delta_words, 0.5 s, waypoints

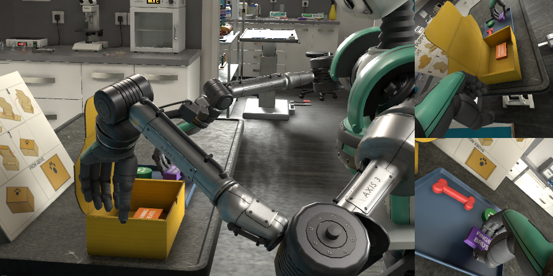R -77 453 1451, -1 100 -1, -98 -1 18, 31, tips 16 23 124, 21 69 125, 4 68 125, -12 67 122, -27 66 110. L -135 350 919, 0 100 -1, 36 -1 -93, 41, tips 15 -19 125, 21 -75 125, 4 -75 126, -12 -76 121, -28 -78 109. Base. Camera 484, 0 25 97, 100 -2 0

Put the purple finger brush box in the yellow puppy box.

R left 3 up 61 near 73 ccw 2 close 14t499514497i500493498m500496499r500497499l500500500 L right 0 open 1t500500500i500500500m500500500r500500500l500500500 B500500500
